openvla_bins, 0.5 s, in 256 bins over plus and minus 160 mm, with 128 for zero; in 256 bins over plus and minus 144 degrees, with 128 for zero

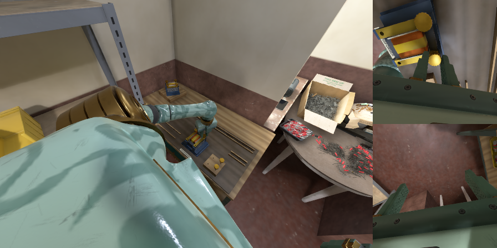R 395 357 299, 1 67 74, -51 -63 58, 110. L 108 65 781, 0 66 75, 95 -23 20, 23. Base. Head 60 48. Camera 1548, 0 -67 -74

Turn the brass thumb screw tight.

128 128 128 128 128 128 255 128 128 128 128 167 170 1 128 128 128 128 128
